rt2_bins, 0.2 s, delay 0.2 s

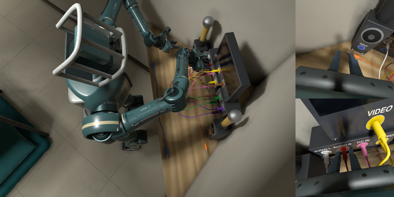R 586 135 962, 75 1 -67, 2 -100 0, 24. L 441 322 918, 76 19 -63, 24 -97 0, 24. Base. Camera 247 -410 1981, -1 35 -94, 99 -10 -5

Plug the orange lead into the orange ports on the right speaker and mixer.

0 119 128 133 128 128 126 188 128 128 128 128 128 128 200 128 128 128
